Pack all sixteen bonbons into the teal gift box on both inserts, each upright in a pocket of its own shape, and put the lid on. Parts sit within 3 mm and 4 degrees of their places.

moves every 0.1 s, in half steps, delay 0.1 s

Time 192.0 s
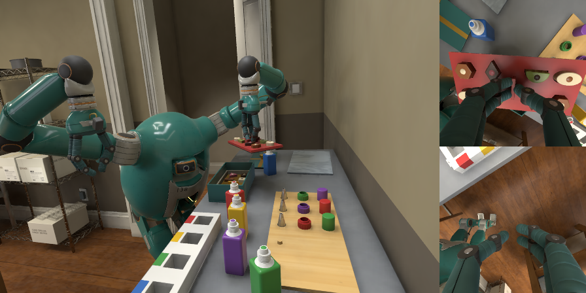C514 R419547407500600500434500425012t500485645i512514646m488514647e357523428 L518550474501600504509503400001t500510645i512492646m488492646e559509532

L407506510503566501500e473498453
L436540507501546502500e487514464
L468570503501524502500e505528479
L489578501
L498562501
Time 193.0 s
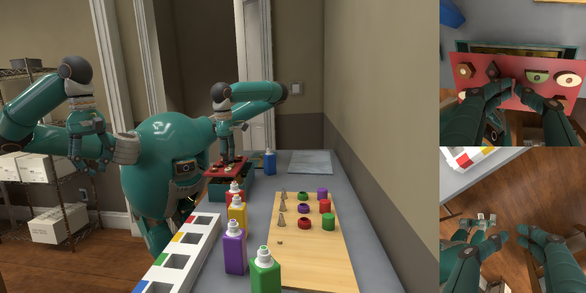C514 R419547407500600500434500425012t500485645i512514646m488514647e356523428 L503569476501600505473505404001t500510645i512492646m488492646e558517522

hold
hold
L504500500501500502500
L508502498500500504500
L513506496502500508500
L517506494501500511500
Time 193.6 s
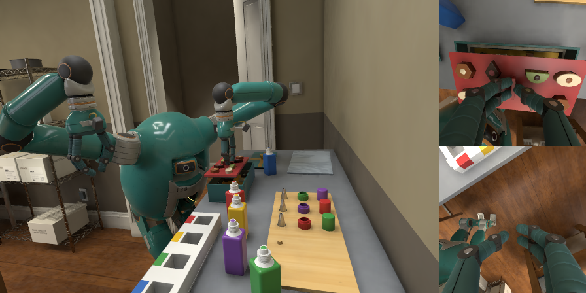C514 R419547407500600500434500425012t500485645i512514646m488514647e356523428 L504569476499600505473504404001t500510645i512492646m488492646e559518524

L515504495500500509500
L510504497501500506500
L504508498
L502514499
L506510504
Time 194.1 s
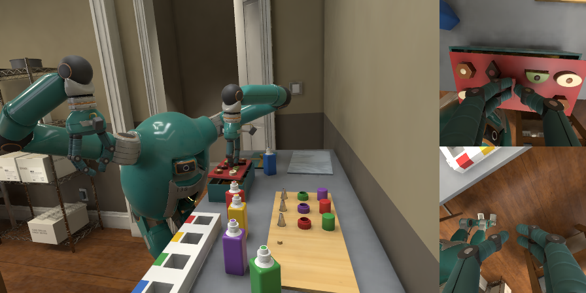C514 R419547407500600500434500425012t500485645i512514646m488514647e357523428 L507571475493600506473504404001t500510645i512492646m488492646e562522525

L510504506
L506504504502500495500
L500508500502500490500
L495510498503500487500
L495508498504500489500
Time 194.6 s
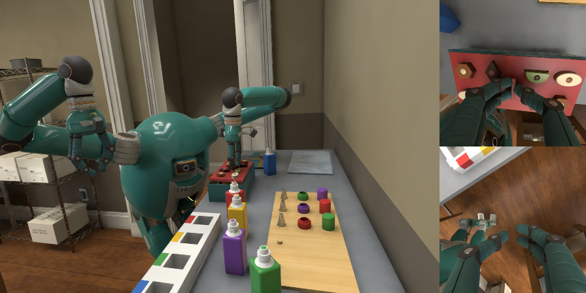C514 R419547407500600500434500425012t500485645i512514646m488514647e356523428 L508574475498600507473506404001t500510645i512492646m488492646e561521524

hold
L500500500501500497500
L500500500
hold
hold
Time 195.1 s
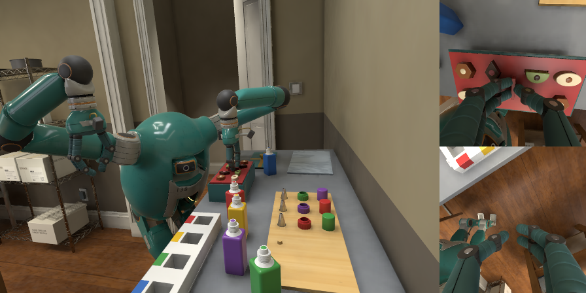C514 R419547407500600500434500425012t500485645i512514646m488514647e357523428 L508575475502600509473509404001t500510645i512492646m488492646e560521522

hold
L500504500
L498510501
L497518499
L497524499
L499524498
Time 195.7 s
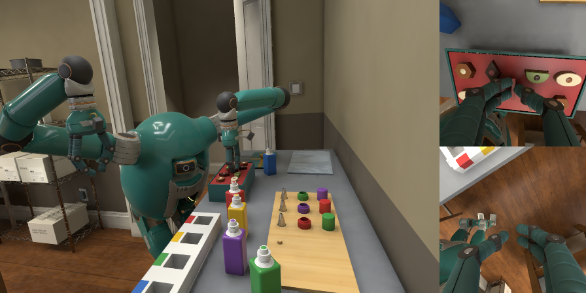C514 R419547407500600500434500425012t500485645i512514646m488514647e356523428 L507578475502600509473509404001t500510645i512492646m488492646e560523521

L500518500
L500512500500498500500t500485493i500513494
L498508501
hold
hold
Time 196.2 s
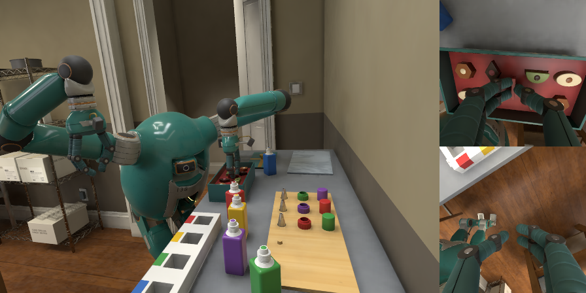C514 R419547407500600500434500425012t500485645i512514646m488514647e356523428 L507582475502600509474509404001t500510645i512492646m488492646e560524521

L500502500t500489495i500509496m500510496
Lt500496499i500503499m500503499
Lt500501500i500499500m500499500
Lt500502500i500498500m500498500
Lt500503500i500497500m500497500
Lt500503500i500497500m500497500
Lt500503500
Lt500503500
Lt500504501
L499500498
hold
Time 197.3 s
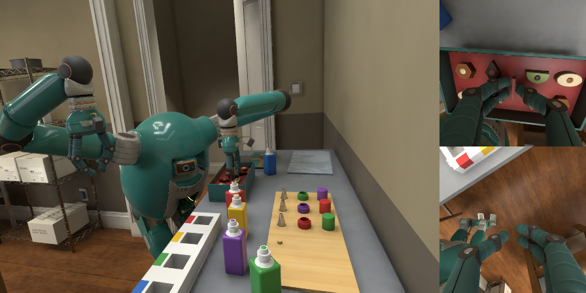C514 R419547407500600500434500425012t500485645i512514646m488514647e356523428 L507582475502600509474509404009t500514644i512488647m488488647e560524521

Lt500503501
L500498500
L500488500
L503472501i500499500m500499500
L505446506t500499500i500498500e496468515
L512428516m500498500e500462527
